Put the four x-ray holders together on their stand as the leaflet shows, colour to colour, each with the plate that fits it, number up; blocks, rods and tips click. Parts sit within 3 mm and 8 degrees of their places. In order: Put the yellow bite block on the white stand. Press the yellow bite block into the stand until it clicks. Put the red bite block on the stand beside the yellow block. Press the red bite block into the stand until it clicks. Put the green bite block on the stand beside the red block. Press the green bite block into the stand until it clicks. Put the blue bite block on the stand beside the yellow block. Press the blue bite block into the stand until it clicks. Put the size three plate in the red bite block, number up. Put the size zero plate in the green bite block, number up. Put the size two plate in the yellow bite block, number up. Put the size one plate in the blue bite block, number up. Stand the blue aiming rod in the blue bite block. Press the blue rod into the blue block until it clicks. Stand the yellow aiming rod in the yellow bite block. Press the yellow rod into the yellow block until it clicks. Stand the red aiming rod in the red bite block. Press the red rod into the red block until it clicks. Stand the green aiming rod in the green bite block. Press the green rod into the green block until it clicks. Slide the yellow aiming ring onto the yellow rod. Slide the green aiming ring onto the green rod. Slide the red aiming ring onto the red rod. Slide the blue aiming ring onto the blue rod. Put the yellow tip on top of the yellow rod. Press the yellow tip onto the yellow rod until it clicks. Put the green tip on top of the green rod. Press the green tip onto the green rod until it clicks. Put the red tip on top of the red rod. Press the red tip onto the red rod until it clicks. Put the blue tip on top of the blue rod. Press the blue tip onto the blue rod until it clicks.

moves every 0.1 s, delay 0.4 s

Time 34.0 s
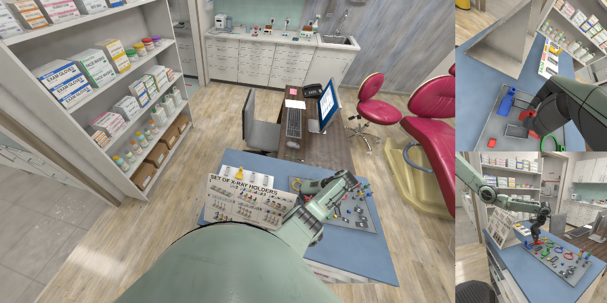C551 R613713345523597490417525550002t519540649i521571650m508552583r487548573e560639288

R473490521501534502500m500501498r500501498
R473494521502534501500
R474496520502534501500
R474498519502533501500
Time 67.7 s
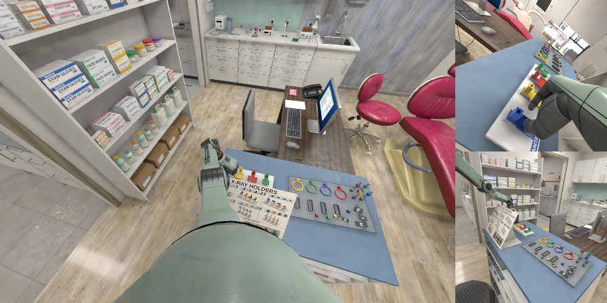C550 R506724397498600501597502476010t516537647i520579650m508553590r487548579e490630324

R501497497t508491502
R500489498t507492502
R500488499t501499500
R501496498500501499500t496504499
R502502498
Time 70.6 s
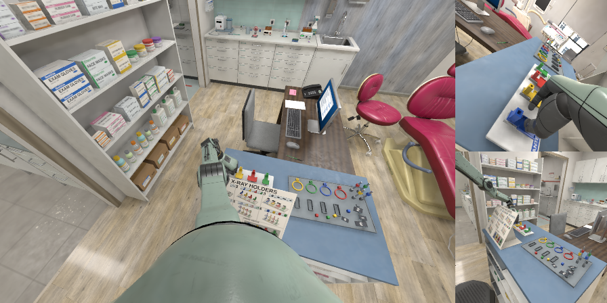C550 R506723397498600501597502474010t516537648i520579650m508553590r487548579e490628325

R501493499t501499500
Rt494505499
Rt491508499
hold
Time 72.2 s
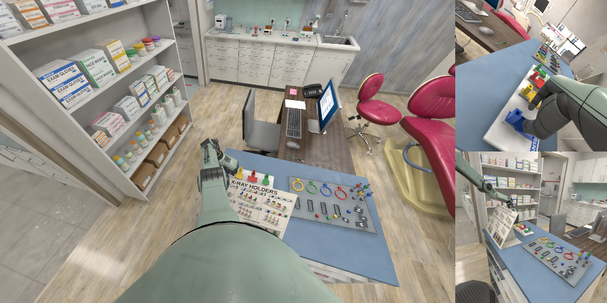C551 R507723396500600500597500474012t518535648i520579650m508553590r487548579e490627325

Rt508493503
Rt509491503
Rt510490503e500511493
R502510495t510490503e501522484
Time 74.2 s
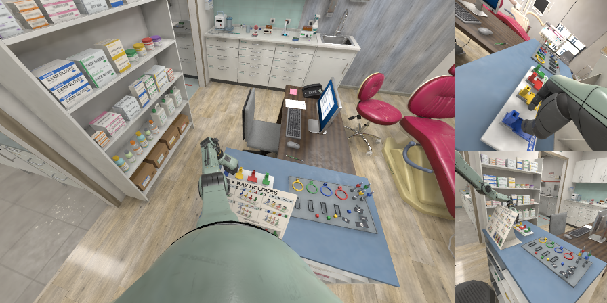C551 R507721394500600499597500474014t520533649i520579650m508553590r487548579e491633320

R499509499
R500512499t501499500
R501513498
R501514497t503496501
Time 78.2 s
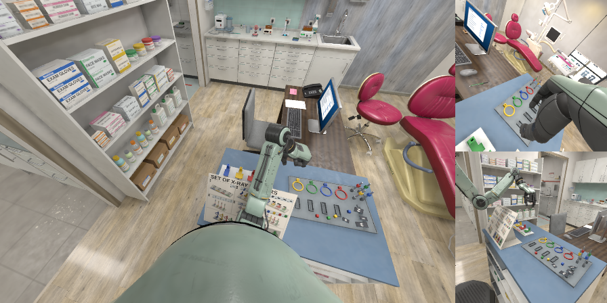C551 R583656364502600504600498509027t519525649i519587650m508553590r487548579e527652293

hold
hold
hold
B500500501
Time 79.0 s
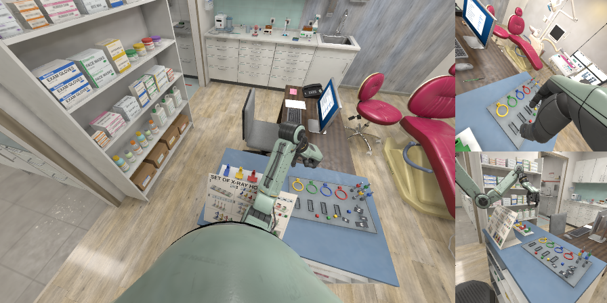C551 R588655362500600500600500510026t519525649i519587650m508553590r487548579e529651294

B496500527
R499500500 B495500532
B494500537
B493500542
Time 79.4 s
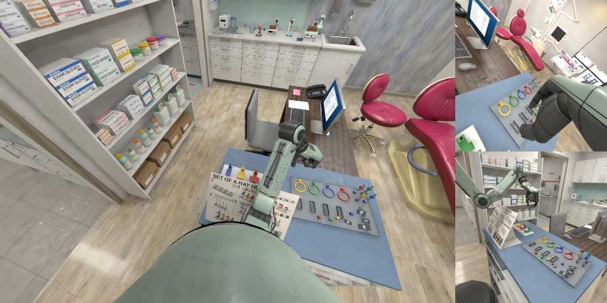C551 R588655362500600500600500510026t519525649i519587650m508553590r487548579e528651294

B492500546
R499500500 B491500550
B491500554
B491500558
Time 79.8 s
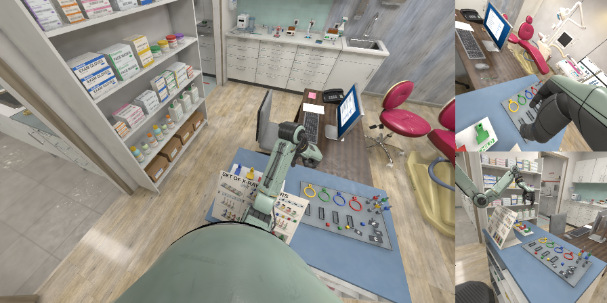C551 R588655362500600500600500510026t519525649i519587650m508553590r487548579e527651294

B490499562
B490499564
R499499500 B489499565
B489499567
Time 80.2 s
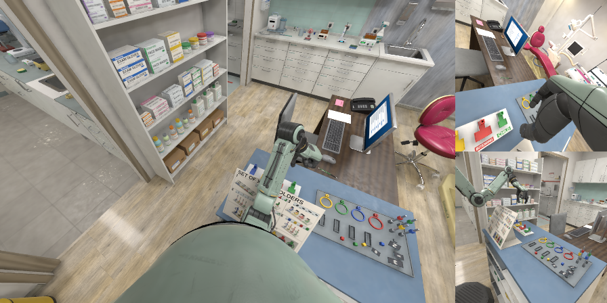C551 R588655362500600500600500510026t519525649i519587650m508553590r487548579e527651294

B489499568
B489499569
B488499569
B489499569
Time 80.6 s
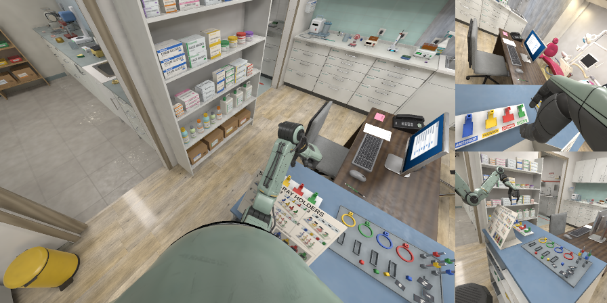C551 R588655362500600500600500510026t519525649i519587650m508553590r487548579e527651294

B489499568
B489499567
B489499565
B490499563
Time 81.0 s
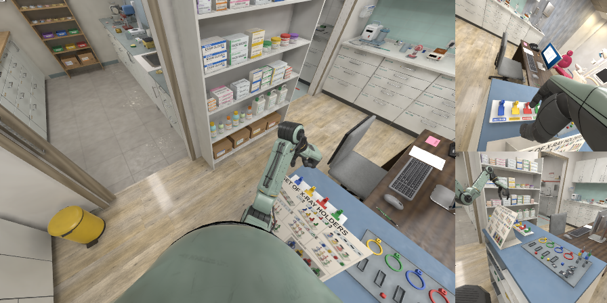C551 R588655362500600500600500510026t519525649i519587650m508553590r487548579e527651294

B490499561
B490499558
B491499554
B492499550
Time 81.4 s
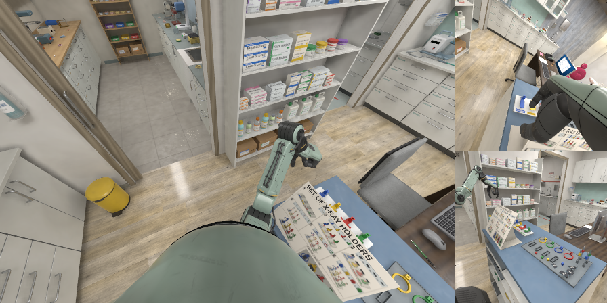C551 R588655362500600500600500510026t519525649i519587650m508553590r487548579e527651294

R501500500 B493499547
B493500543
B494500537
B495500533
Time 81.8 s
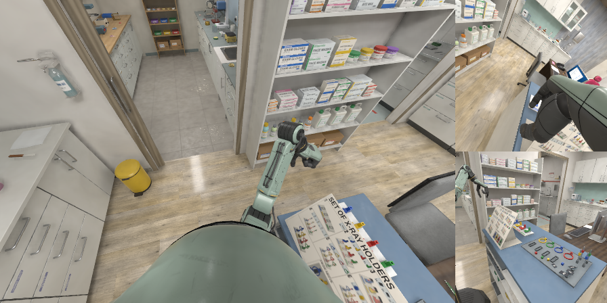C551 R588655362500600500600500510026t519525649i519587650m508553590r487548579e527651294

R501500499 B496500528
B496500522
B497500517
R501500500 B498500511
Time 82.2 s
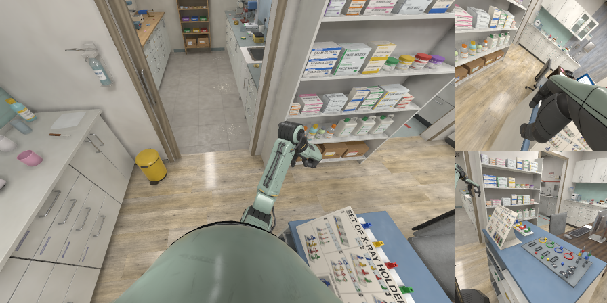C551 R588655362500600500600500510026t519525649i519587650m508553590r487548579e528651294

B499500505
B496500501
B488500500
B478500500
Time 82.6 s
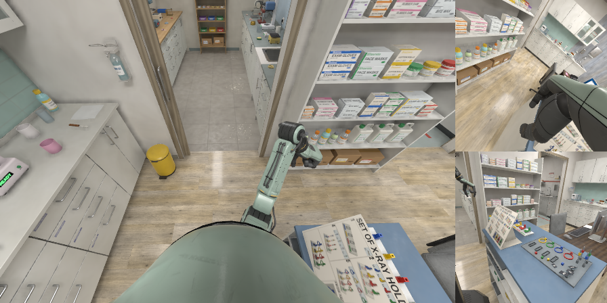C551 R588655362500600500600500510026t519525649i519587650m508553590r487548579e529651294

B467500499
B458500499
B451500499
B446500499
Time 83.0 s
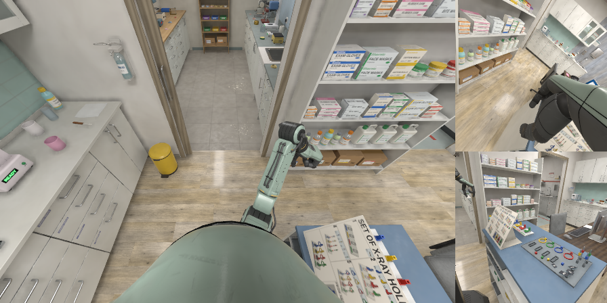C551 R588656361500600500600500510026t519525649i519587650m508553590r487548579e529651291

B443500499
B443500500
B444500500
B448500500
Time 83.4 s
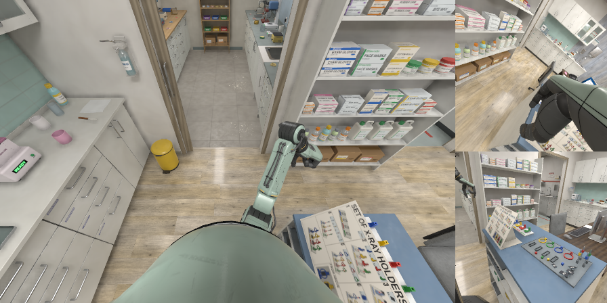C551 R588655362500600500600500510026t519525649i519587650m508553590r487548579e529651291

B454500500
B462500500
B471500500
B481500500
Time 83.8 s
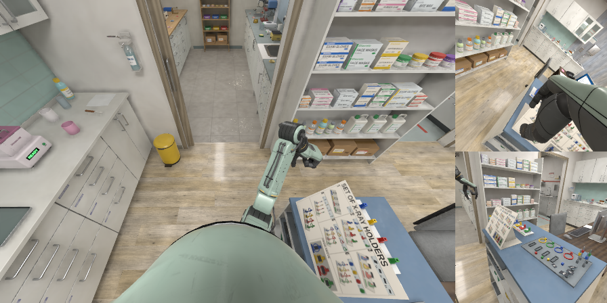C551 R588655362500600500600500510026t519525649i519587650m508553590r487548579e529651292

B491500500
B499500498
B503500493
B504500486
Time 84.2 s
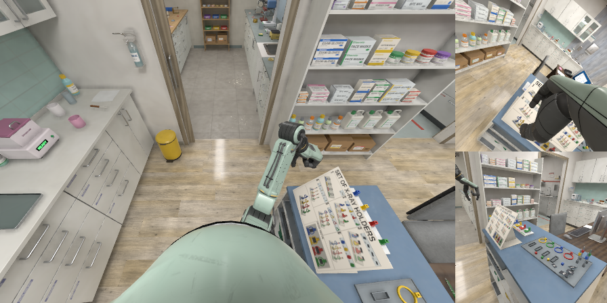C551 R588655362500600500600500510026t519525649i519587650m508553590r487548579e529651294

B505500479
R501499498 B506500472
R501500498 B507500466
B508500461
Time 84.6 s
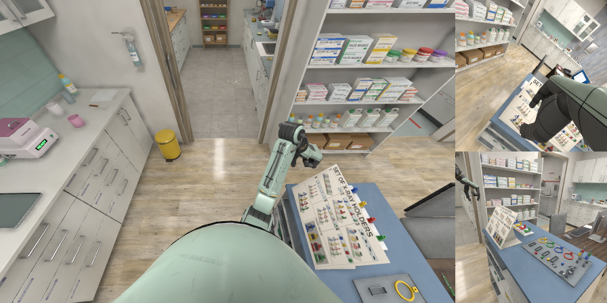C551 R588655362500600500600500510026t519525649i519587650m508553590r487548579e529651294

B510500455
R501500500 B511499450
B512499446
B512499443
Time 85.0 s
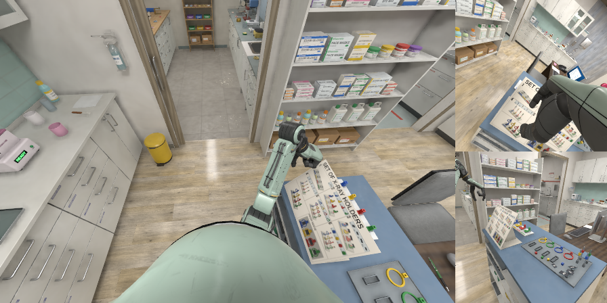C551 R588655362500600500600500510026t519525649i519587650m508553590r487548579e530651294

B513499440
B514499437
B514499435
B514499433
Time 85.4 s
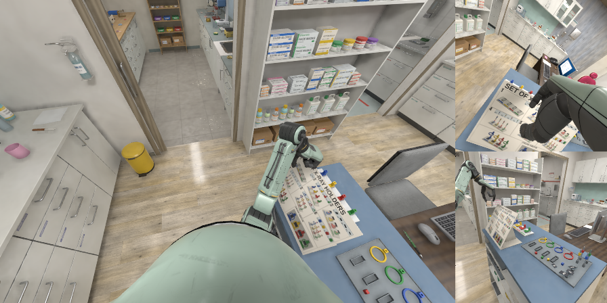C551 R589655362500600500600500510026t519525649i519587650m508553590r487548579e531651294

B515499432
B515499431
B514499432
B514499433
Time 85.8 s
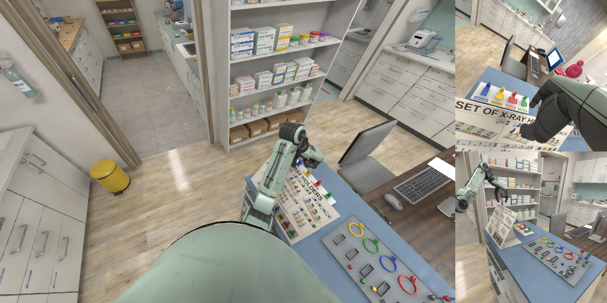C551 R589655362500600500600500510026t519525649i519587650m508553590r487548579e531651294

B514499435
B514499438
B513499441
B512499444
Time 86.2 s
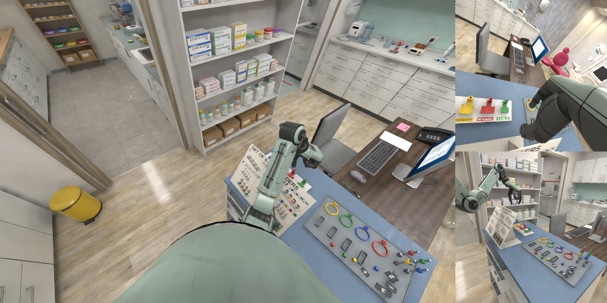C551 R589655362500600500600500510026t519525649i519587650m508553590r487548579e531651294

B511499448
B510499452
B509499458
B508499463
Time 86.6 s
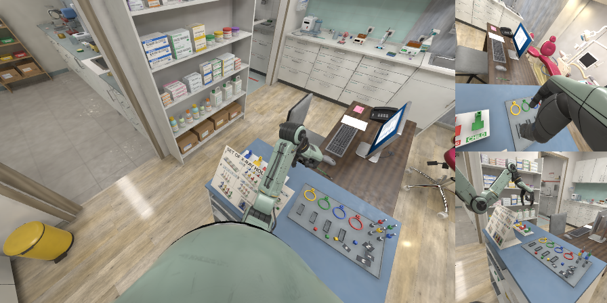C551 R589655362500600500600500510026t519525649i519587650m508553590r487548579e530651294

R499500500 B507499469
B505499475
B504499481
R499499500 B502500487
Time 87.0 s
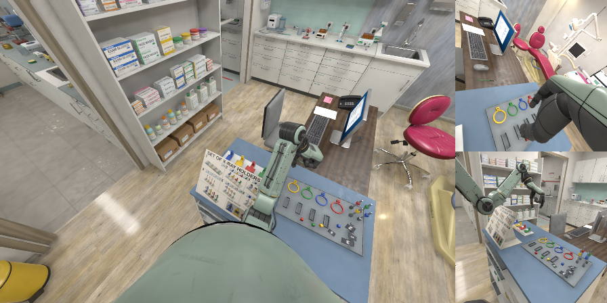C551 R589655362500600500600500510026t519525649i519587650m508553590r487548579e530651294

B501500494
R499500501
R499500500
hold
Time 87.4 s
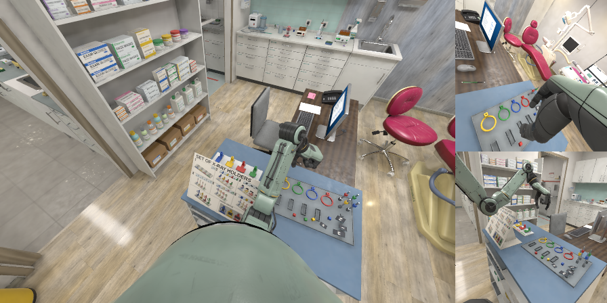C551 R588655362500600500600500510026t519525649i519587650m508553590r487548579e529651294

hold
R505498494500502499500
R510497487500504498500
R518503478500506497500
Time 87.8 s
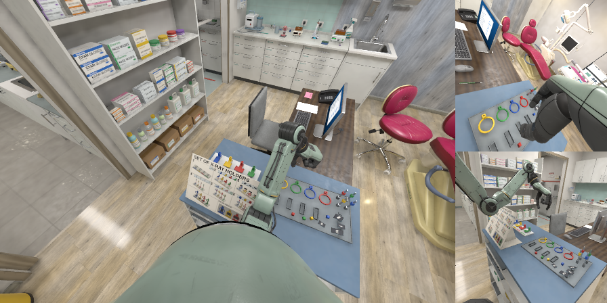C551 R588655362500600500600500510026t519525649i519587650m508553590r487548579e529651294

R525511470500509496500
R529517466500510495500
R530520465499510495500
R529523467499510495500
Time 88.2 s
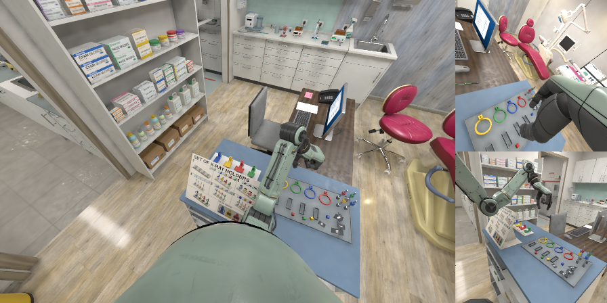C551 R591655358502600500600498506026t519525649i519587650m508553590r487548579e530652291

R528525468499510495500
R527527469499509495500
R527528469498509495500
R527531470498509495500
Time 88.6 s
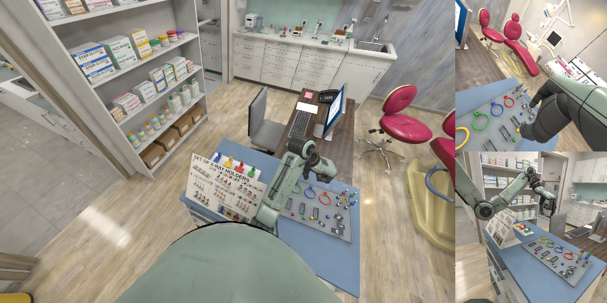C551 R604662344508600499599492491026t519525649i519587650m508553590r487548579e530656282

R527533471499508496500
R527534473499507496500
R526536475499507496500
R525537477499507496500
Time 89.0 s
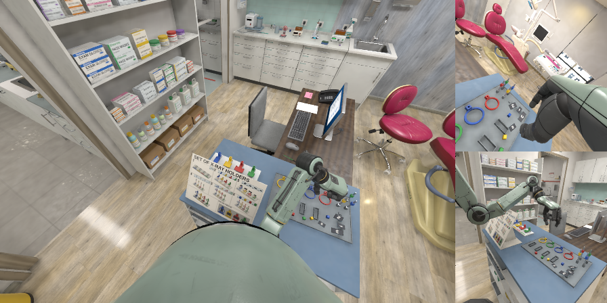C551 R617674330514599496596485477026t519525649i519587650m508553590r487548579e529659274

R524539478498506496500
R523542480498505497500
R522544482499504497500
R519544486500503498500
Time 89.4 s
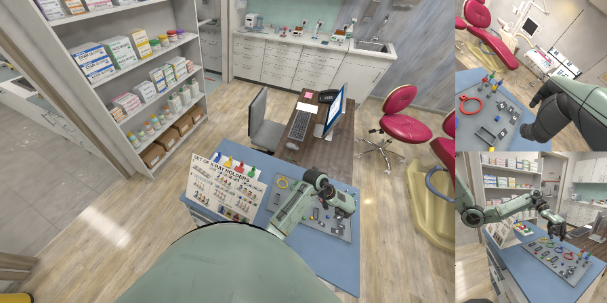C551 R629690318518598492592480467026t519525649i519587650m508553590r487548579e530661269

R517542489500502498500
R512534494
R507523497
R503511499
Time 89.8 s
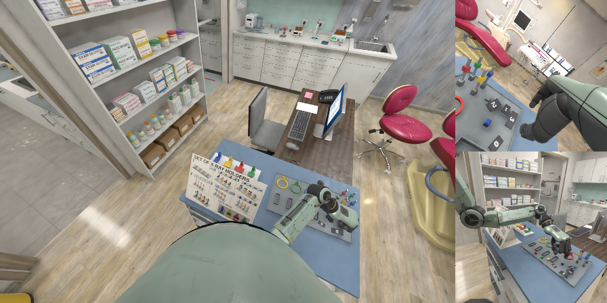C551 R640709309521597488589476461026t519525649i519587650m508553590r487548579e533660268

hold
hold
R500500501500501500500
R500500501
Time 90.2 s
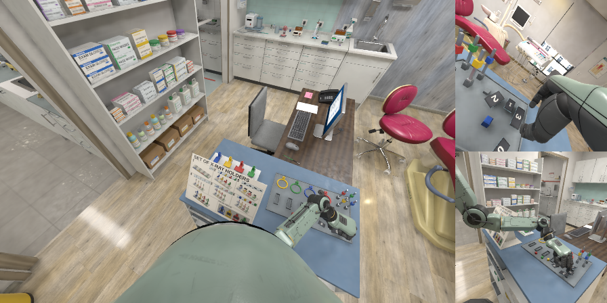C551 R644722307522597488588475460026t519525649i519587650m508553590r487548579e536659269

R500500501500500500500
R500501500
R503506502500500501500
R506511504501499502500
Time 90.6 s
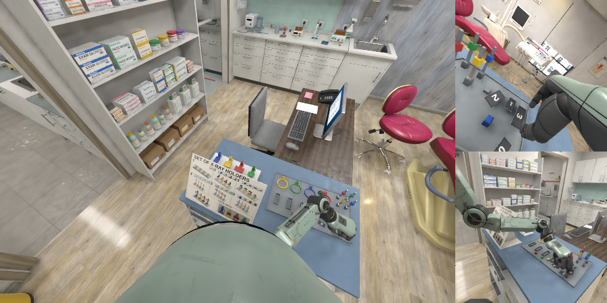C551 R645722307522597488588475459026t519525649i519587650m508553590r487548579e537658270

R507513504
R506513501
R503508500
hold
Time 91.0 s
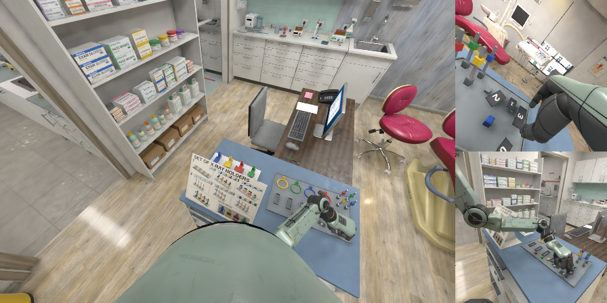C551 R646724308521597488588476459026t519525649i519587650m508553590r487548579e539657271

Rt501501500
hold
Ri500497500
Rt501503501i501493500
